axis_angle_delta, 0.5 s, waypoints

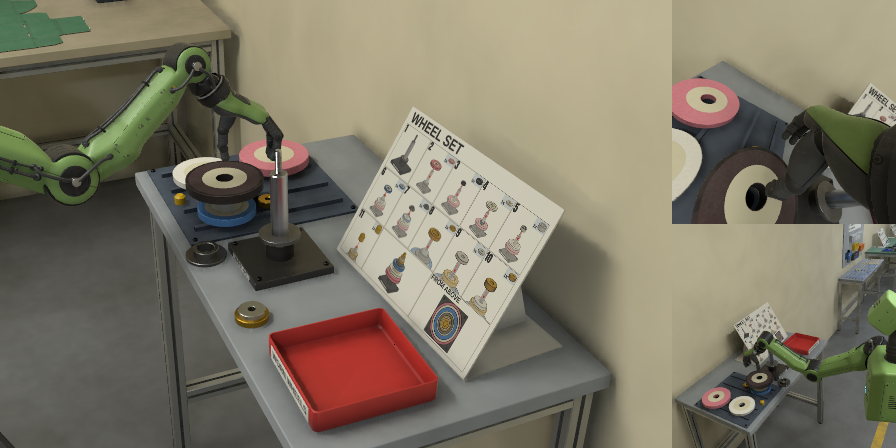R 680 -334 135, 0 0 -100, 88 -47 0, 70, tips 15 4 124, 21 90 125, 4 89 125, -13 90 121. Base. Camera -338 -1612 930, 61 62 -50, 72 -70 2

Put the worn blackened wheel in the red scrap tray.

position: -0.1 0.1 -5.1; rotation: -0.46 0.45 0.77 0.1; thumb: 0.0 0.0 0.0; index: 0.0 0.0 0.0; middle: 0.0 0.0 0.0; ring: 0.0 -0.1 0.0
base: 0.0 0.0 0.0
